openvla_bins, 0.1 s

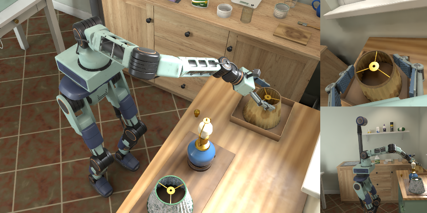R 463 -41 1416, 81 40 42, -4 77 -64, 116. Base. Camera 1174, 0 -65 -76

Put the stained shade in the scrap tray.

128 128 128 128 128 128 209 128 128 128
